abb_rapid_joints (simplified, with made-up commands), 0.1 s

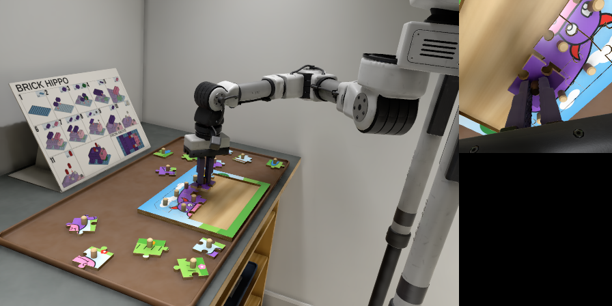R joints 61 88 -95 124 -95 87 -76, 636 9 63, 0 -1 -100, 64 77 -1, 11. Torso joints 607. Base. Camera 273 839 482, 32 -88 -35, -92 -37 10
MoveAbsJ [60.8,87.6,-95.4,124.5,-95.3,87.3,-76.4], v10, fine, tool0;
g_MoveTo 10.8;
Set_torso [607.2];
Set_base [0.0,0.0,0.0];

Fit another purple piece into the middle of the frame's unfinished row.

MoveAbsJ [60.8,86.6,-97.6,124.2,-97.4,86.0,-76.7], v150, fine, tool0;
g_MoveTo 0.0;
Set_base [-0.2,0.0,0.0];
